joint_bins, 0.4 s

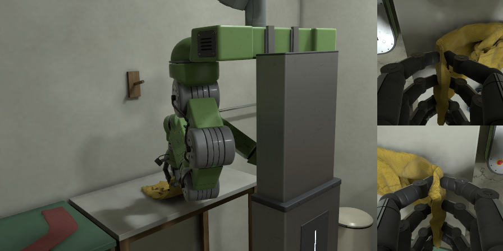R joints -30 -36 59 103 124 139 -23, 385 -37 99, 28 11 -96, -96 4 -27, 1, tips 19 -10 146, 18 7 144, -18 8 145, -18 -9 145. L joints -26 -47 74 93 46 -129 -112, 389 51 100, 26 -12 -96, 96 -4 27, 1, tips 19 10 144, 18 -7 143, -18 -8 143, -18 9 144. Torso joints 684. Base. Camera -649 823 579, 76 -62 -20, -64 -77 -4

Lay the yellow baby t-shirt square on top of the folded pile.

141 144 158 84 114 159 100 0 128 128 128 128 128 128 128 128 128 128 128 128 141 150 151 86 155 102 136 0 128 128 128 128 128 128 128 128 128 128 128 128 128 128 128 128
